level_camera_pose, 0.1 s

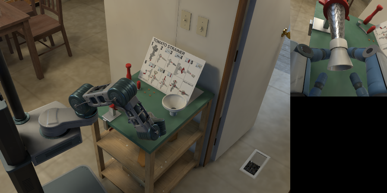R -29 1139 1122, -35 56 75, 94 20 29, 63, tips 0 -32 156, 35 0 160, 0 50 158, -50 0 158. Base. Camera 2031, 0 66 75, 100 0 0
R493785531465556575594520529063t500500500i500500500m500500500r500500500 B500500500

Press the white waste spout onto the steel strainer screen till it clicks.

R493785531465556575593520529049t500508497i486500496
